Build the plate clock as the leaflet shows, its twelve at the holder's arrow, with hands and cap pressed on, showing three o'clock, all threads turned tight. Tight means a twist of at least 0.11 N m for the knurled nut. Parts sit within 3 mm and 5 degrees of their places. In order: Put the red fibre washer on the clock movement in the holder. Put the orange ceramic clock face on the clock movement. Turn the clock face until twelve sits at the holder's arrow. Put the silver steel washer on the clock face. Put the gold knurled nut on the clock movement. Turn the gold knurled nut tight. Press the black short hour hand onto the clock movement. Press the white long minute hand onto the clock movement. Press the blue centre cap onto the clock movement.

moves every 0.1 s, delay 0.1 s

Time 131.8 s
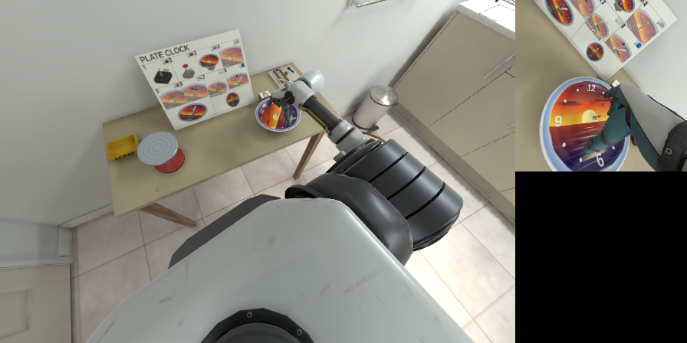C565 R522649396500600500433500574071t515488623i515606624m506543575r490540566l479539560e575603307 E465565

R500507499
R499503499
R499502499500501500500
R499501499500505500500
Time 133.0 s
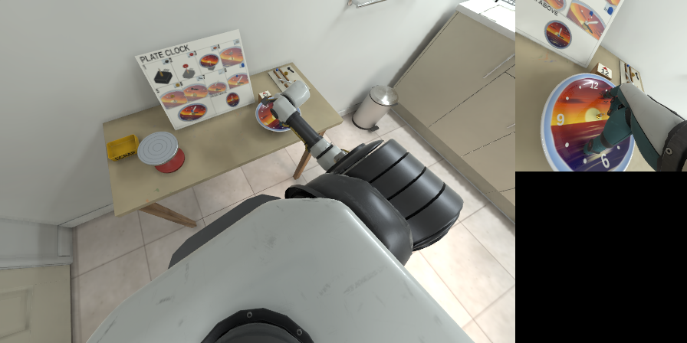C565 R522651396500600500491499600072t515488622i515606624m506543575r490540566l479539560e561615301 E465565

R499500499500518499500t502501500
R499500499500510499500
hold
Rt501502500i500499500
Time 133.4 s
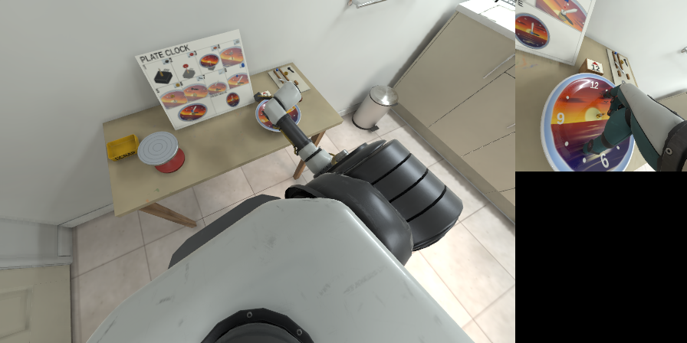C565 R522651396500600501508499600072t516488622i515606623m506543575r490540566l479539560e556618300 E465565

Rt501503501
Rt501504501
hold
hold
Ri500498501
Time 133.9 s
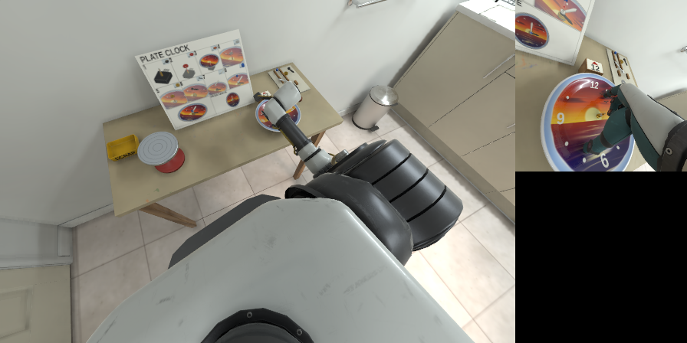C565 R522651396500600500508500600070t516490623i515607623m506543575r490540566l479539560e556618300 E465565

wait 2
R500500500500500500500t500502501
Ri500498501
hold
Rt500503500
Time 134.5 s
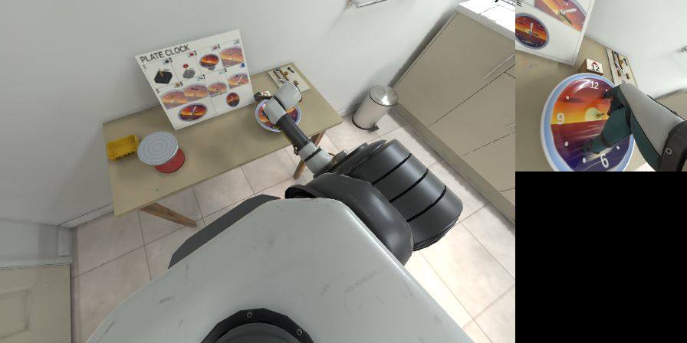C565 R522651396500600500508500600070t516489623i515605624m506543575r490540566l479539560e556618300 E465565

hold
hold
Rt499502500
hold
hold
Ri501499500
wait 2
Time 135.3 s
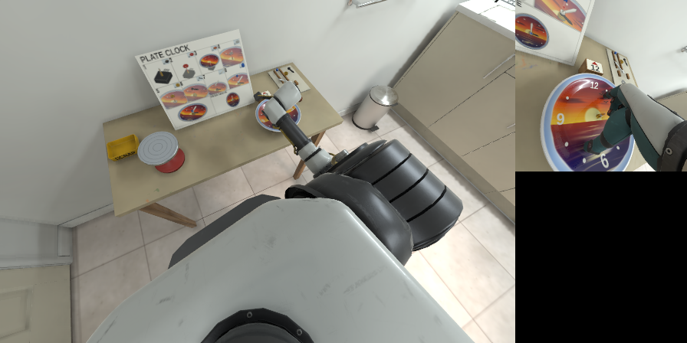C565 R522651396500600500508500600068t515491622i515604624m506543575r490540566l479539560e556618300 E465565

hold
Ri500502499
Ri500503499
hold
Ri500504499
hold
Ri500503499
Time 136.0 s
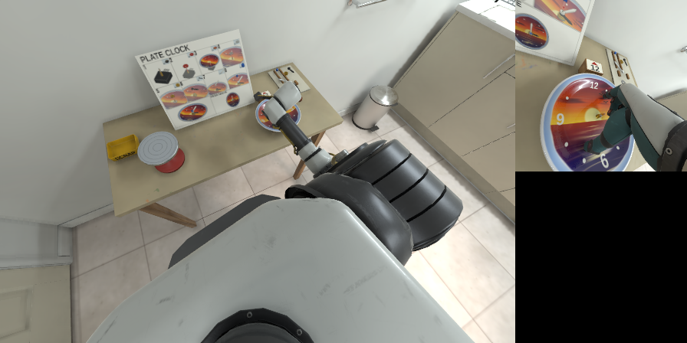C565 R522651396500600500508500600068t515491623i516605624m506543575r490540566l479539560e556618300 E465565

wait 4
Ri499500500
Rt500501501
Ri499499500
Rt500501500i500499500
hold
hold
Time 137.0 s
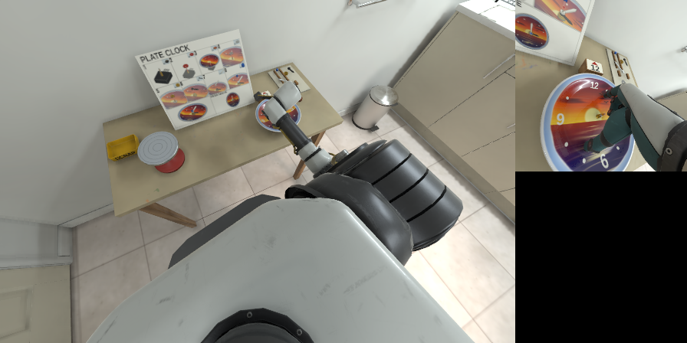C565 R522651396500600500508500600068t515491623i515607623m506543575r490540566l479539560e556618300 E465565

hold
Ri500498501
hold
Ri501496501
Rt501501501i501496501
Ri501495501
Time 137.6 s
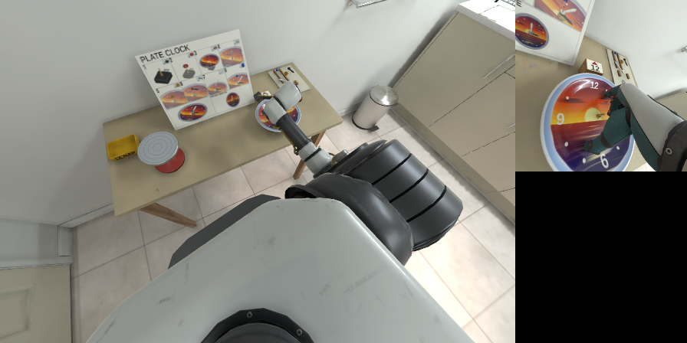C565 R522651396500600500508500600068t515491622i515605624m506543575r490540566l479539560e556618300 E465565

Ri500495501
Rt500501500i500494502
R500496498500498500500t500512502i499484501
R500487498501496499500t500517495i500483495
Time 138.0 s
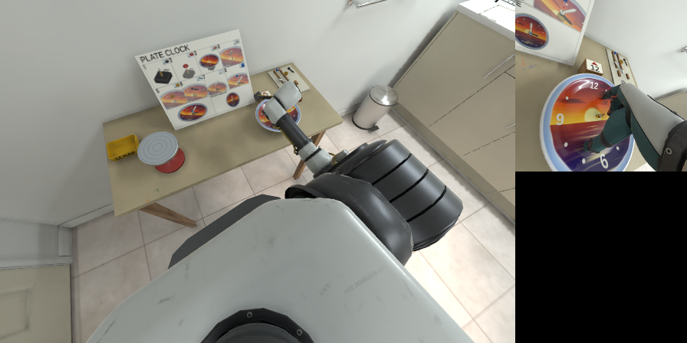C565 R522651396500600500507500600063t516493623i515599625m506543575r490540566l479539560e556617300 E465565

R501482499502490498500t500517492i500486493
R503482499504483497500t499512487i501489483
R505485499504477496500t500511486i501490487
R505489498505475495500t501512491i501490491
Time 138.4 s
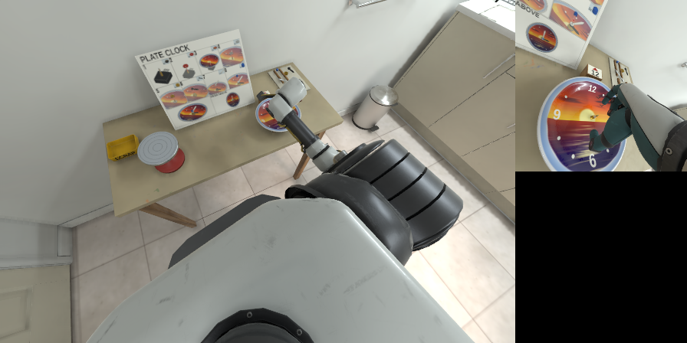C565 R524645396503600505486496599033t516513612i516578610m506543575r490540566l479539560e565613301 E465565

R504491498505474495500t500508495i500496500m500500499
R505493498505474495500t502521493i503484493m500500497r500500497l500500498
R505492499505474496500t500503498i501495498m500500499r500500499l500500499
R505493499505474496500t501514495i503484492m500500498r500500498l500500498
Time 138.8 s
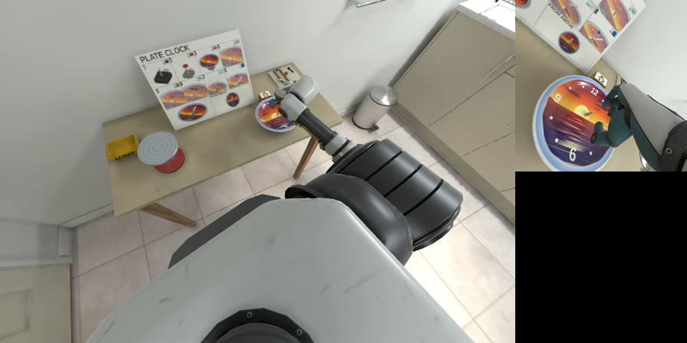C565 R526642396507599514452492587009t517530604i518565605m506543573r490540564l479539558e579604302 E465565

R505493499505474496500t500493502i499506503m500500502r500500502l500500501
R505493499505474495500
R505493499505475495500i498510504
R505494498505475495500
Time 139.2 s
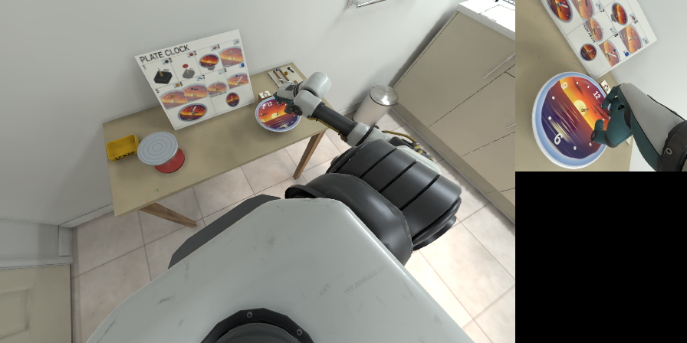C565 R528640396507597523424490564017t517524606i517570607m506543574r490540566l478539559e590591305 E465565

R505494498505475496500
R506493499504475496500
R506493499504475496500
R505493499504476496500
